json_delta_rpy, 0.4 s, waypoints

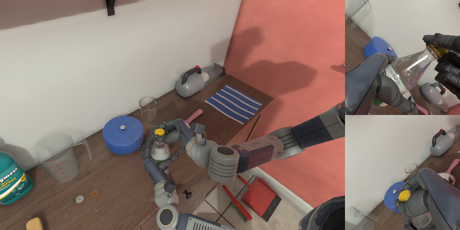R 499 66 206, 74 52 -42, 57 -82 0, 2, tips 18 33 123, 17 53 123, 6 46 61, -10 43 56, -22 42 51. L 493 29 108, 41 -91 0, -91 -41 0, 96, tips 15 12 123, 21 -105 124, 4 -106 125, -12 -107 122, -28 -105 102. Camera 192 341 696, 47 -53 -70, -70 -71 7

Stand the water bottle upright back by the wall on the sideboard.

{"right": {"position": {"x": -0.1, "y": 0.1, "z": 0.6}, "rotation": {"roll": -0.1, "pitch": 0.0, "yaw": 0.0}, "grip": 0.00, "thumb": {"thumb_x": 0.2, "thumb_y": 20.0, "thumb_z": -7.8}, "index": {"index_x": 1.5, "index_y": -11.9, "index_z": -4.6}, "middle": {"middle_x": 0.0, "middle_y": -1.2, "middle_z": 1.9}, "ring": {"ring_x": -0.2, "ring_y": 0.1, "ring_z": -0.4}, "little": {"little_x": 0.5, "little_y": 0.0, "little_z": 0.3}}, "left": {"position": {"x": -4.8, "y": 0.5, "z": 1.0}, "rotation": {"roll": -0.1, "pitch": 0.0, "yaw": -7.6}, "thumb": {"thumb_x": 0.1, "thumb_y": -0.1, "thumb_z": 0.0}, "index": {"index_x": 0.0, "index_y": -0.1, "index_z": 0.0}, "middle": {"middle_x": 0.1, "middle_y": -0.2, "middle_z": 0.0}, "ring": {"ring_x": 0.1, "ring_y": 0.8, "ring_z": -0.5}, "little": {"little_x": 0.2, "little_y": -0.4, "little_z": 0.5}}}
